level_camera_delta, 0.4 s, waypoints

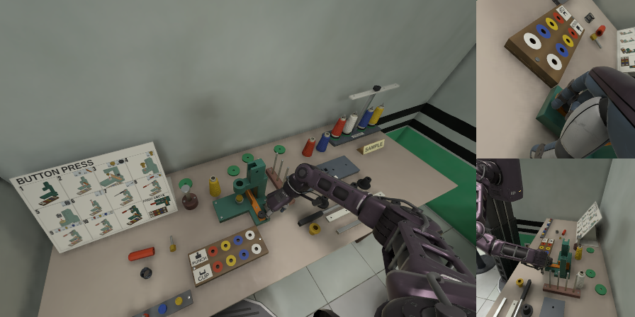R 134 657 316, 0 100 2, -92 0 -39, 31, tips 12 9 104, 14 67 105, 5 36 62, -9 34 55, -18 33 50. Base. Camera 700, 0 75 67, 100 0 0

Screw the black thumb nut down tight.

R466500488500500500502t500500500i499503500m500500499r500500499l500500500
